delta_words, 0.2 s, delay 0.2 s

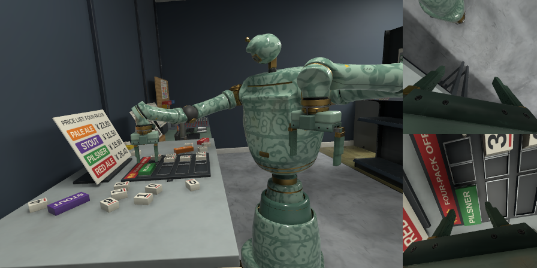R -255 270 952, -1 100 0, 100 1 4, 68. L 290 186 586, -1 100 0, 55 1 -83, 110. Base. Camera 1188, -1 18 98, 100 7 0

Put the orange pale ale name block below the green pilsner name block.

R right 28 up 5 away 80 ccw 26 L right 0 B500500500
